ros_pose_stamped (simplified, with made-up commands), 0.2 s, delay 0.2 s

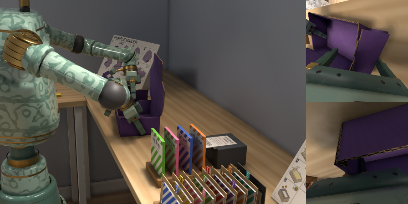R 472 -75 21, 48 -3 -88, 8 100 1, 9. L 479 177 72, -3 -52 -86, 6 85 -52, 110. Base. Camera 161 -1582 647, 22 92 -31, 97 -23 1
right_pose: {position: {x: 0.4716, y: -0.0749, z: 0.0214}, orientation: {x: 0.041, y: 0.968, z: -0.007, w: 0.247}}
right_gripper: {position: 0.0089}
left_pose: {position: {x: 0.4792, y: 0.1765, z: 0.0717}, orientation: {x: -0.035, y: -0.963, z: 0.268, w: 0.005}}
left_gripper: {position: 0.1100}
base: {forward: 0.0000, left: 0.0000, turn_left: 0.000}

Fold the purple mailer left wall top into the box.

right_pose: {position: {x: 0.4740, y: -0.0758, z: 0.0149}, orientation: {x: 0.044, y: 0.966, z: -0.008, w: 0.256}}
right_gripper: {position: 0.0046}
left_pose: {position: {x: 0.4763, y: 0.1327, z: 0.0981}, orientation: {x: -0.033, y: -0.958, z: 0.285, w: 0.008}}
left_gripper: {position: 0.1050}
base: {forward: 0.0000, left: -0.0001, turn_left: 0.000}
